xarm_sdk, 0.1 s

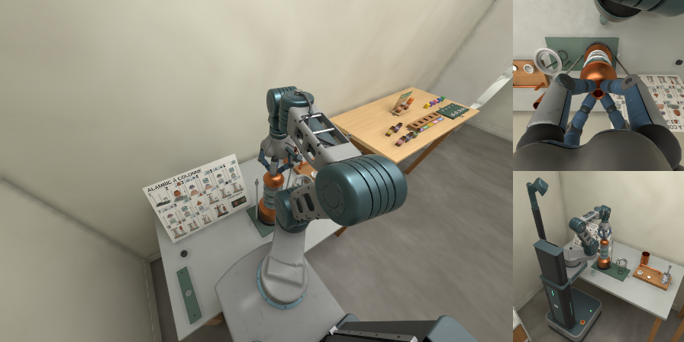R 345 -158 363, 0 0 -100, 71 71 0, 16, tips 0 -18 156, 17 0 156, 0 17 156, -18 0 156. Base. Camera 7 123 837, 57 -34 -75, -51 -86 0
arm.set_servo_cartesian([345.2, -158.1, 362.8, -179.9, 0.2, 135.1])
arm.set_gripper_position(86)
arm.move_thumb(0.0, -18.2, 156.0)
arm.move_index(17.4, 0.0, 156.0)
arm.move_middle(0.0, 17.0, 155.8)
arm.move_ring(-17.6, 0.0, 155.8)
base.move(0.0, 0.0, 0.0)

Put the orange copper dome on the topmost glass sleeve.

arm.set_servo_cartesian([345.7, -159.0, 362.8, -179.9, 0.1, 135.1])
arm.set_gripper_position(6)
arm.move_thumb(0.0, 3.0, 144.5)
arm.move_index(-23.6, 1.0, 122.0)
arm.move_middle(0.0, -22.8, 123.0)
arm.move_ring(22.3, 1.0, 122.9)
